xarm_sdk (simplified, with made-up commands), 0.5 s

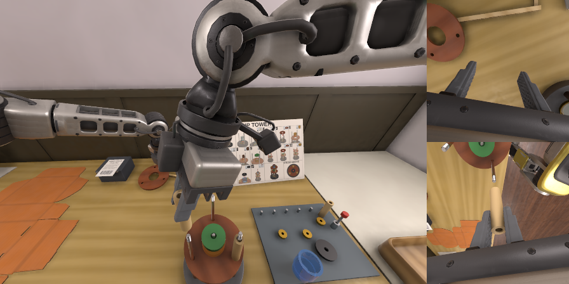R 243 95 353, -19 28 -94, -83 -56 0, 19. L 483 260 163, 14 0 -99, -35 -94 -5, 67. Base. Camera 127 19 551, 82 18 -54, 21 -98 0
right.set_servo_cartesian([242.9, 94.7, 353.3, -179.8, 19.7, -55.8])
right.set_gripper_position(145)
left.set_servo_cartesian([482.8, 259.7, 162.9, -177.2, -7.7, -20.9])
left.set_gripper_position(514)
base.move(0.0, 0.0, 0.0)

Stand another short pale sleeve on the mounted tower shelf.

right.set_servo_cartesian([242.9, 94.6, 325.6, -179.9, 19.7, -55.8])
right.set_gripper_position(84)
left.set_servo_cartesian([482.8, 259.8, 162.9, -177.2, -7.7, -20.9])
base.move(-0.3, 0.0, 0.0)
